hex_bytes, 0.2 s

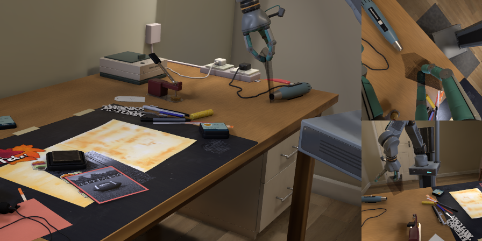R 281 357 1693, 36 92 -11, -31 0 -95, 69, tips 0 -111 126, 8 3 146, -8 3 146. Camera 525, 1 32 95, 100 -5 0

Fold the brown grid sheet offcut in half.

74E80588C7EE8777F79E1800800800800800800800800800
